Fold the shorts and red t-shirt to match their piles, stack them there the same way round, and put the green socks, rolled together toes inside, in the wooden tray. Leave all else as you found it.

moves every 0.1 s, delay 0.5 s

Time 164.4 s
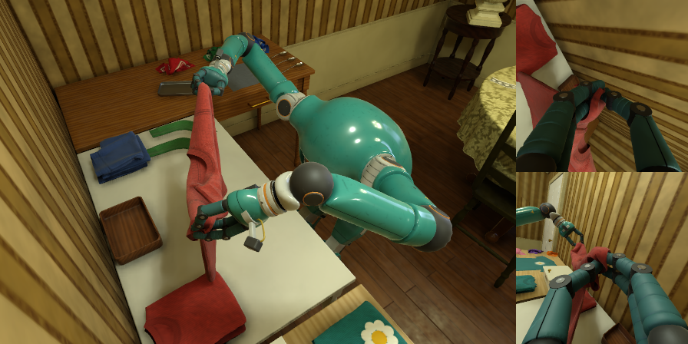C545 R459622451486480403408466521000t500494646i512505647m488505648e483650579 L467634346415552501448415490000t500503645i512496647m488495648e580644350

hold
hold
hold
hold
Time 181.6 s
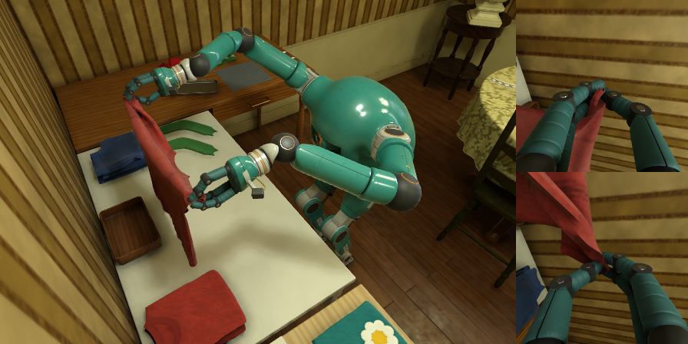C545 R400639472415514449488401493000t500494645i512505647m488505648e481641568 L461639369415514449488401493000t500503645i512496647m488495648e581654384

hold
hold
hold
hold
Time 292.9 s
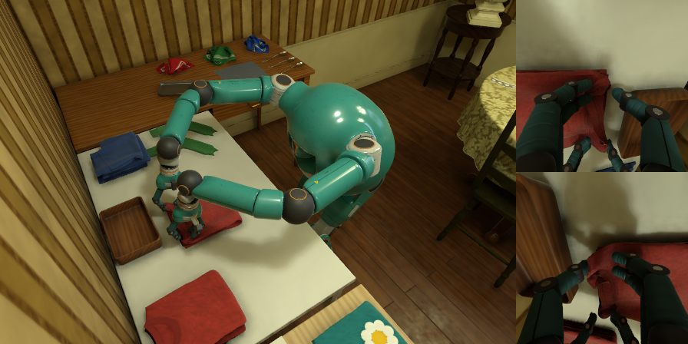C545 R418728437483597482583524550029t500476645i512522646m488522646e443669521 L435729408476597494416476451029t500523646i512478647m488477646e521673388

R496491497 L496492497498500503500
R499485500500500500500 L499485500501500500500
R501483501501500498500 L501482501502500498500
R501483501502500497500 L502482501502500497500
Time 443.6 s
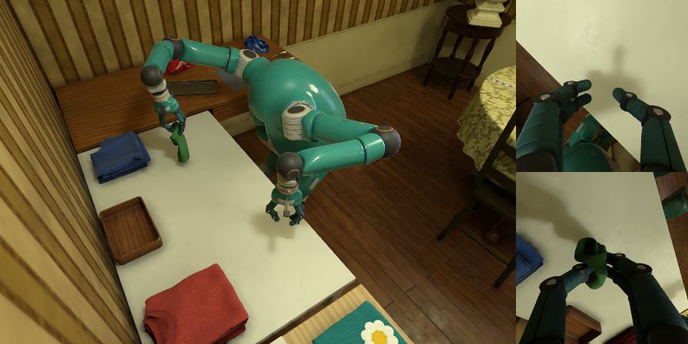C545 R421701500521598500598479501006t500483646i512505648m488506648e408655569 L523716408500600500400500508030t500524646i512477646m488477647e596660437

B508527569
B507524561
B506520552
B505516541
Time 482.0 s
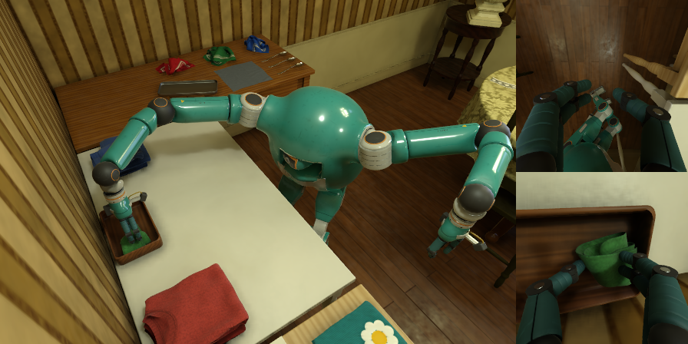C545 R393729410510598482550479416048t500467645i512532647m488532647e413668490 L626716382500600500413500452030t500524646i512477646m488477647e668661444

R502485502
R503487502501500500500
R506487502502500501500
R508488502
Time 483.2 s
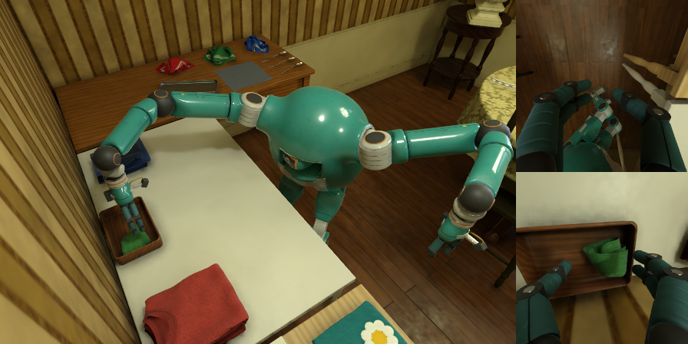C545 R397715414508599485551483415089t500446646i512552647m488553647e413662495 L626716382500600500413500452030t500524646i512477646m488477647e668661444

R513494505502500501500
R514495505502500501500
R513496505502500501500
R513496505503500501500
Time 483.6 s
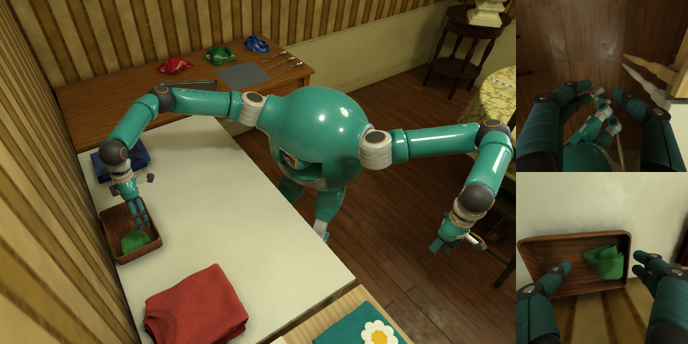C545 R402711416507599487551485415089t500446646i512552647m488553647e414659496 L626716382500600500413500452030t500524646i512477646m488477647e668660444

R513496505503500501500
R514497504502500501500
R514498504502500501500
R511499504502500501500
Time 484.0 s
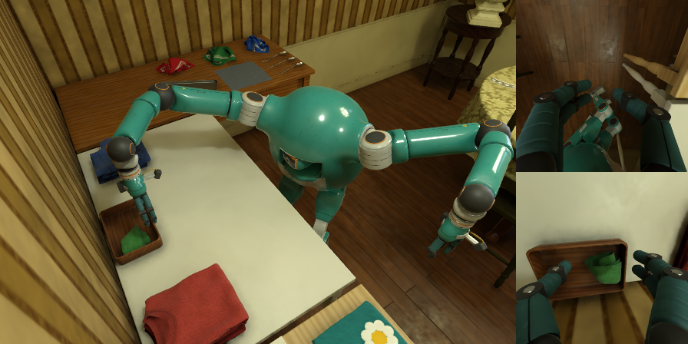C545 R407709418505599490551489415089t500446646i512552647m488553647e414658498 L626716382500600500413500452030t500524646i512477646m488477647e668660444

R508499503502500501500
hold
R501500500
hold
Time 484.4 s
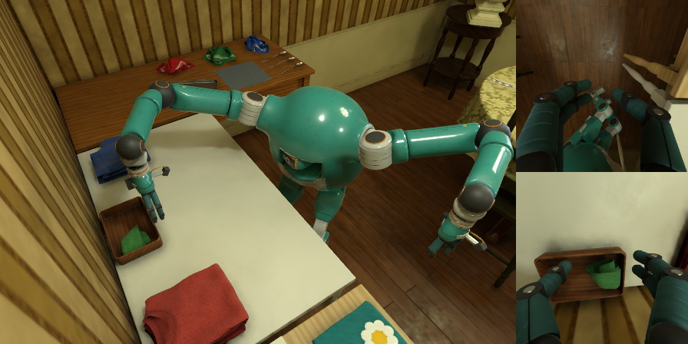C545 R413708420504600493551492414089t500446646i512552647m488553647e414657498 L626716382500600500413500452030t500524646i512477646m488477647e668660444

hold
R504497504500499500500t500493500i500508500m500507500 Lt500508500i500491500m500491500
R509494508t500484500i500516500m500515500 Lt500517500i500483500m500483500
R513491511500499500500t500482500i500519500m500518500 Lt500524500i500476500m500476500
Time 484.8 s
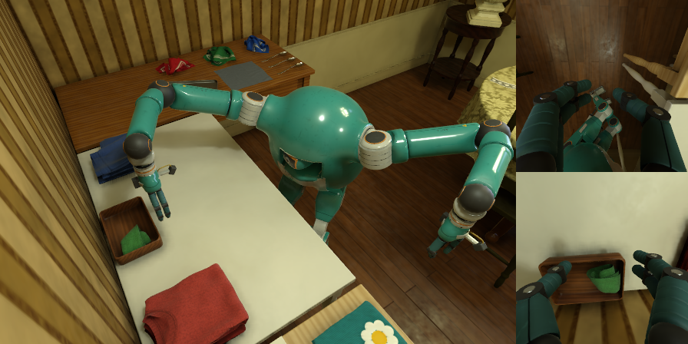C545 R416707421502600496551495414089t500446646i512552647m488553647e414656498 L626716382500600500413500452030t500524646i512477646m488477647e668660444

R515489513501499500500t500487500i500514499m500515499e501493511 Lt500527500i500473500m500473500
R517489515501499500500e501492511 Lt500520500i500479500m500479500
R518490515501499500500t500496500m500503500 Lt500512499
R517492515t500498500i500501500
R517493515501499500500
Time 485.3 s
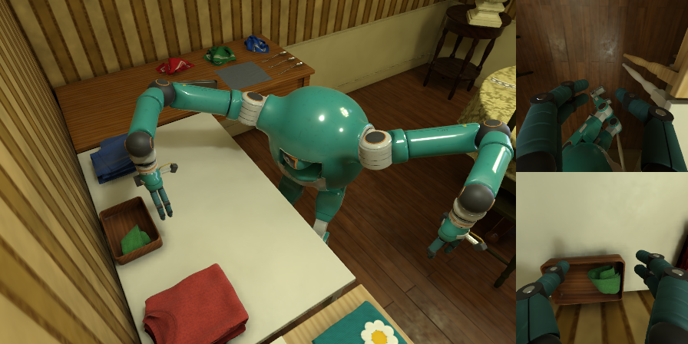C545 R418706423502600495552495415110t500436646i512563647m488563647e414656501 L626716382500600500413500452052t500535646i512467646m488467647e668660444

R518493516501498500500
R518493516
R518494516501498500500
R518494516501497500500
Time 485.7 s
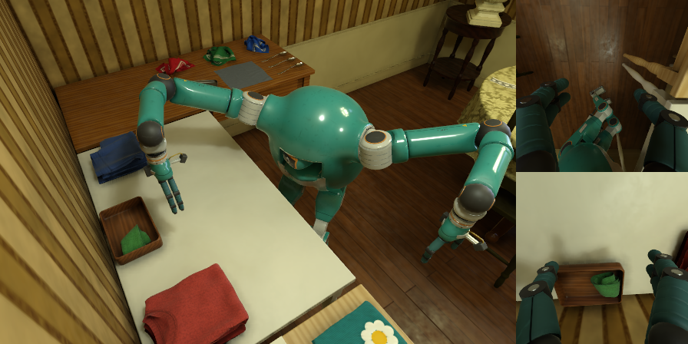C545 R426701430502600496553496415126t500425646i512573646m488575646e414653506 L626716382500600500413500452099t500558646i512443647m488443647e668660444

R518495515501496500500
R518495515501496500500
R519495516501497500500
R519496516501497500500
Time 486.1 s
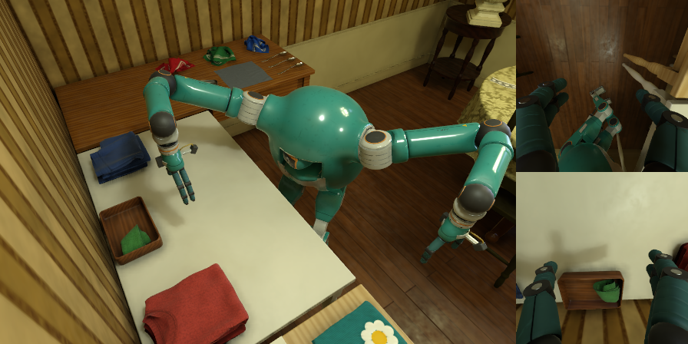C545 R433698436501600497555497416126t500425646i512574646m488574647e414653510 L626716382500600500413500452100t500559645i512442647m488442647e668660444

R518497516501497500500
R518496516501497500500e502496506
R519496516501497500500e503494506
R518497515501497501500
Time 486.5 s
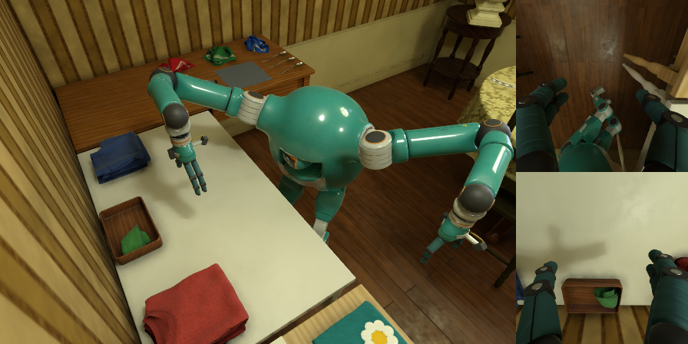C545 R441696443501600498559498420126t500425646i512574646m488574647e415652513 L626716382500600500413500452100t500559645i512442647m488442647e668660444

R514498512
R510499508500498500500
R506499504
R502500502
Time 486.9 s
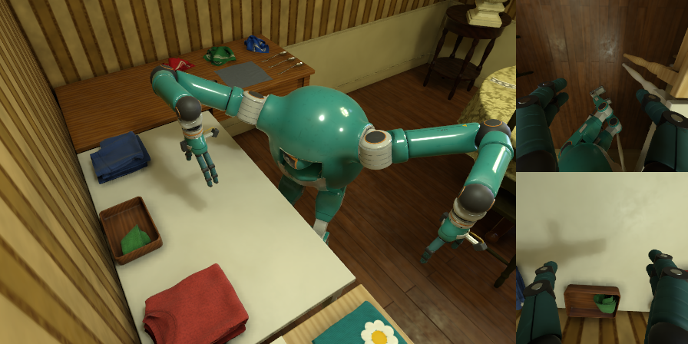C545 R450694450500600499563499422126t500425646i512574646m488574647e415650516 L626716382500600500412500452100t500559645i512442647m488442647e668660444

hold
hold
hold
hold
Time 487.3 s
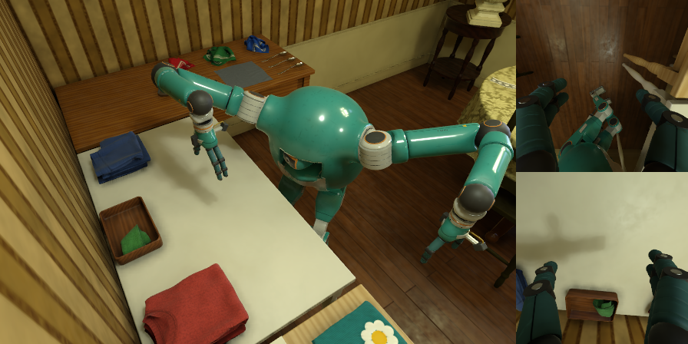C545 R455694455499600500566500425126t500425646i512574646m488574647e416650517 L626716382500600500413500452100t500559645i512442647m488442647e668660444

R500500499
hold
hold
hold
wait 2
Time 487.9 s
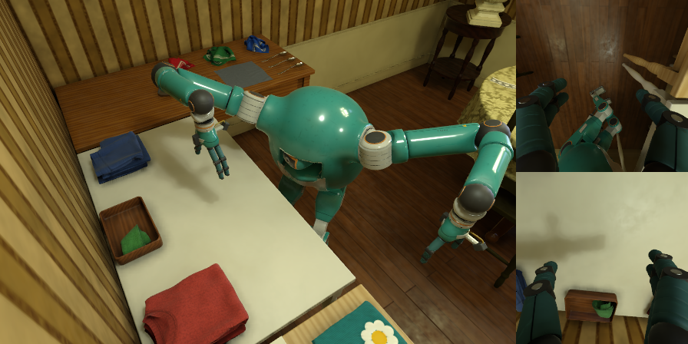C545 R455694455500600500566500425126t500425646i512574646m488574647e416650517 L626716382500600500413500452100t500559645i512442647m488442647e668660444

hold
hold
hold
hold
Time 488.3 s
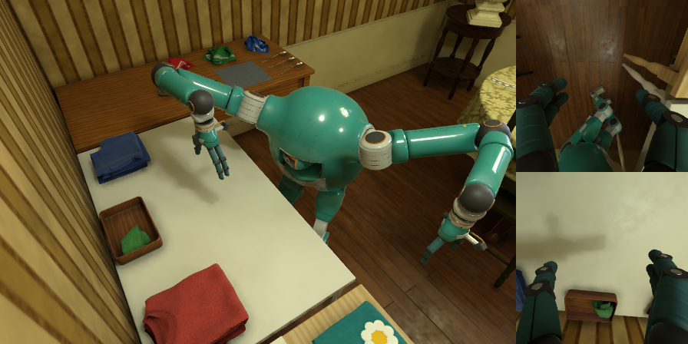C545 R455694455500600500566500425126t500425646i512574646m488574647e416650517 L626716382500600500413500452100t500559645i512442647m488442647e668660444

hold
hold
hold
hold
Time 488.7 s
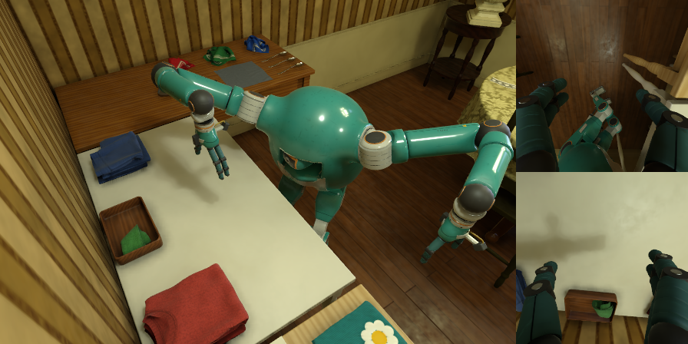C545 R455694455500600500566500425126t500425646i512574646m488574647e416650517 L626716382500600500413500452100t500559645i512442647m488442647e668660444

done
